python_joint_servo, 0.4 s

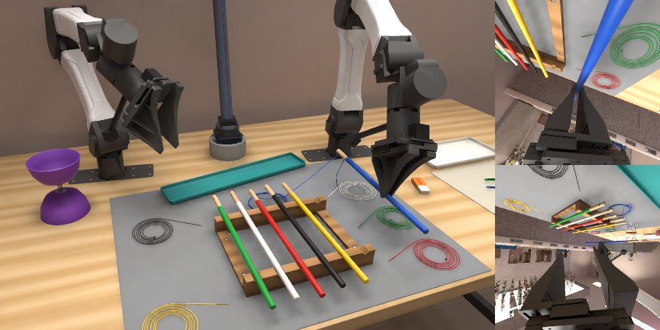R joints 25 -46 138 34 71 -29, 271 -163 162, 55 62 -56, -82 53 -23, 53. L joints 5 -4 120 29 83 15, 410 234 94, 57 -18 -81, -5 97 -25, 9. Camera 994 -158 497, -86 19 -47, 21 98 1
right.servo_j([0.434, -0.808, 2.417, 0.592, 1.234, -0.513])
right.gripper.move(0.053)
left.servo_j([0.094, -0.072, 2.088, 0.502, 1.445, 0.264])
left.gripper.move(0.009)

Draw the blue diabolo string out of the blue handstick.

right.servo_j([0.816, -0.566, 2.336, 0.497, 1.371, -0.489])
right.gripper.move(0.047)
left.servo_j([-0.056, -0.119, 2.113, 0.552, 1.339, 0.109])
left.gripper.move(0.000)
